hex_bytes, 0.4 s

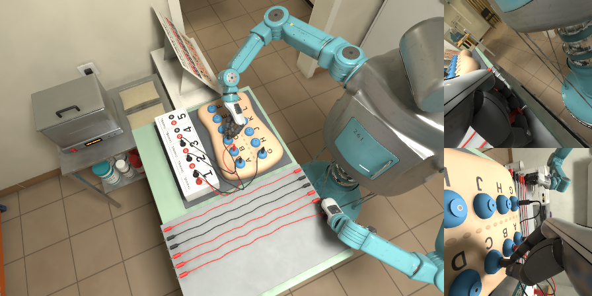R -5 943 530, -42 81 -42, 68 -2 -73, 0, tips 14 35 124, 16 57 126, 6 45 63. L 357 1042 235, 0 100 0, 22 0 -98, 5, tips 17 -31 105, 19 -59 105, 6 -44 72. Base. Camera 1896, -3 89 45, 100 3 0

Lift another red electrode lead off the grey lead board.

800800800800800800F077FC7878167F188081180080080E800800800800800800F3580182280C7F57F281A801802806800800800
